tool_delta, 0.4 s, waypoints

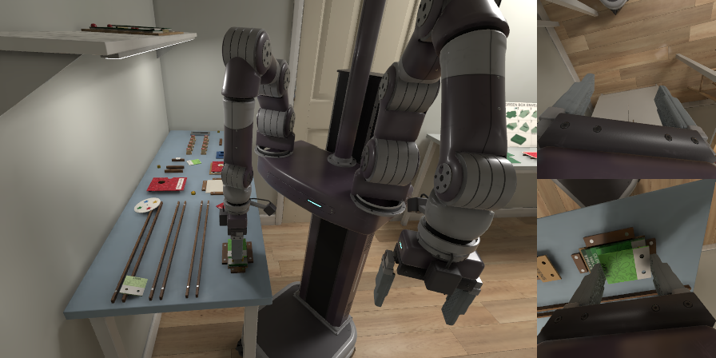R -59 532 580, 0 100 -1, 12 -1 -99, 70. L 253 367 282, 0 100 0, 96 0 -26, 94. Base. Camera 586, 3 48 88, 100 -6 0

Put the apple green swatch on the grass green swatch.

R501500503500500500494 L500500500 B500500500
